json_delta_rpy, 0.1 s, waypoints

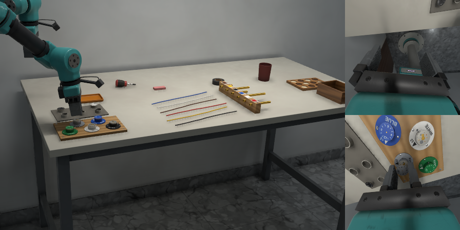R 719 26 64, 14 0 -99, 2 -100 0, 27. L 538 282 215, 0 0 -100, 0 -100 0, 94. Camera 833 -1523 674, 14 92 -38, 99 -14 4

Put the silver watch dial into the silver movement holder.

{"right": {"position": {"x": -1.6, "y": -2.3, "z": -18.0}, "rotation": {"roll": 0.0, "pitch": 0.0, "yaw": -0.1}, "grip": 0.22}, "left": {"position": {"x": 0.2, "y": -0.1, "z": -0.1}}}
